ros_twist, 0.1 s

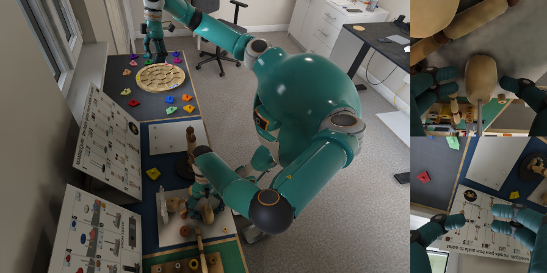R 484 -313 353, 15 11 -98, -29 96 6, 32, tips 0 -25 129, 12 24 131, -12 23 130. L 441 185 18, 5 41 -91, -99 13 1, 52, tips 0 35 133, 12 -34 133, -12 -34 133. Base. Camera 606 513 822, -27 -62 -73, -93 35 4

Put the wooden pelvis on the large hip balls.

right_twist: {linear: {x: 0.000, y: 0.000, z: 0.000}, angular: {x: 0.00, y: 0.00, z: 0.00}}
right_gripper: {position: 0.031}
right_thumb: {thumb_x: 0.000, thumb_y: 0.000, thumb_z: 0.000}
right_index: {index_x: 0.000, index_y: 0.000, index_z: 0.000}
right_middle: {middle_x: 0.000, middle_y: 0.000, middle_z: 0.000}
left_twist: {linear: {x: 0.000, y: 0.000, z: 0.000}, angular: {x: 0.00, y: 0.00, z: 0.00}}
left_gripper: {position: 0.046}
left_thumb: {thumb_x: 0.000, thumb_y: -0.050, thumb_z: -0.029}
left_index: {index_x: 0.000, index_y: 0.055, index_z: -0.032}
left_middle: {middle_x: 0.000, middle_y: 0.056, middle_z: -0.031}
cmd_vel: {linear: {x: 0.000, y: 0.000}, angular: {z: 0.00}}
